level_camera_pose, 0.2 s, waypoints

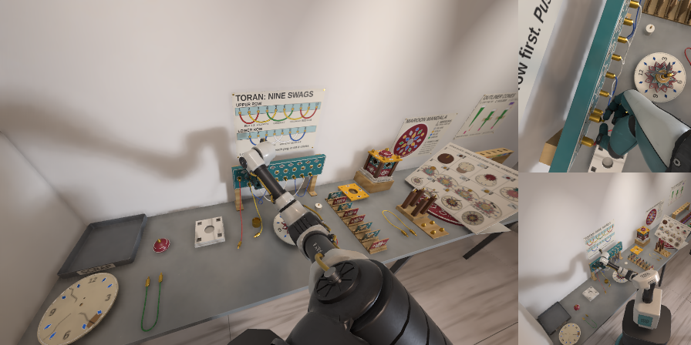R -48 510 641, -72 66 23, 69 71 14, 0, tips 18 35 106, 19 57 107, 6 43 70, -10 40 62, -22 40 55. Base. Head -45 35. Camera 717, 0 58 82, 100 0 0
R488628410428566523569571514000t500500500i500500500m500500500r500500500l500500500 B500500500 E500500

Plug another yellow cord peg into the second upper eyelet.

R490626409428566522569570515013t500493501i498511500m500501503r500500502l500500502 B500501500
